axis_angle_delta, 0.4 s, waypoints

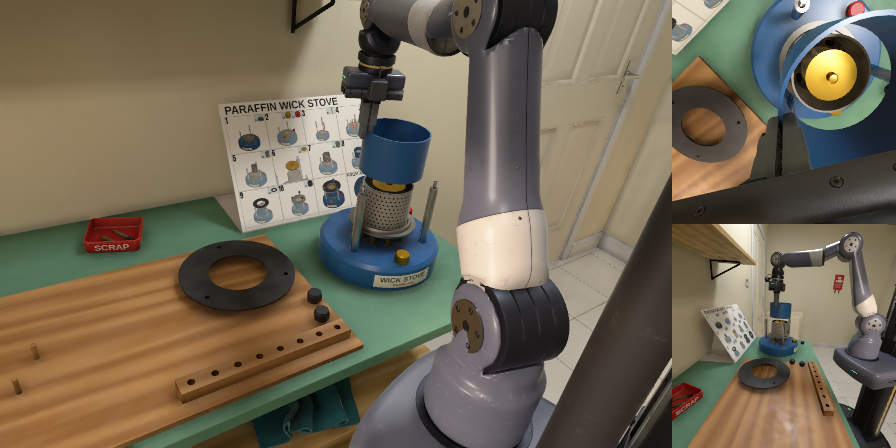R 485 -261 302, 1 0 -100, -64 -77 -1, 2. Base. Camera -44 524 650, 51 -69 -51, -77 -64 10

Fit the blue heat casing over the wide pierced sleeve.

position: 0.2 0.3 -7.0; rotation: -0.74 0.67 -0.03 0.2; gripper: 0.0
base: 0.0 0.0 0.0
